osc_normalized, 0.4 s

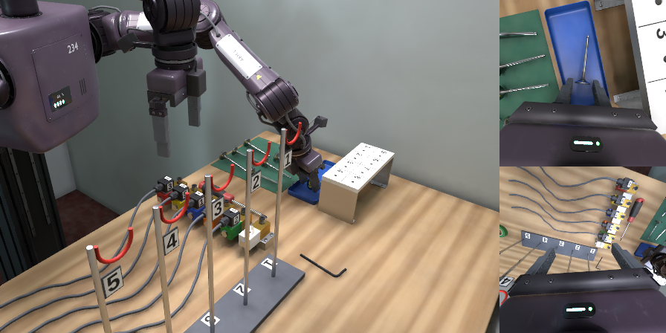R 487 -158 302, 0 0 -100, 0 100 0, 110. L 670 191 26, 24 32 -92, 79 -61 -1, 38. Base. Camera 796 -762 640, -25 82 -51, 95 30 2

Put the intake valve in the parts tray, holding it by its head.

[0.000, 0.000, 0.000, 0.000, 0.000, 0.000, -1.00, -0.023, 0.008, 0.325, -0.029, 0.034, -0.001, -0.41, 0.000, 0.000, 0.000]
